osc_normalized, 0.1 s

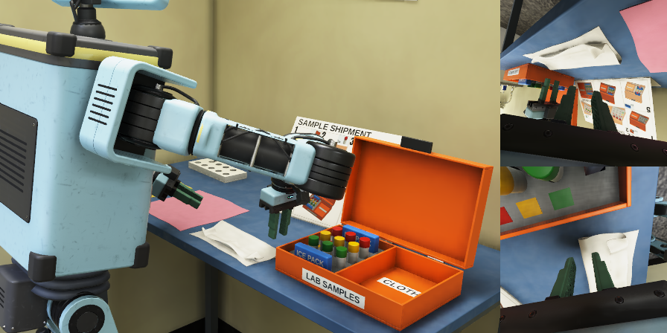R 414 -179 63, 0 14 -99, -100 -1 0, 26. L 327 45 99, 63 -59 -51, 72 69 7, 26. Base. Camera -541 -1171 636, 63 73 -28, 76 -65 2

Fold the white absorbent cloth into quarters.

[0.000, 0.000, 0.000, 0.000, 0.000, 0.000, 0.52, 0.033, -0.008, 0.001, 0.068, 0.041, -0.061, 0.54, 0.000, 0.000, 0.000]
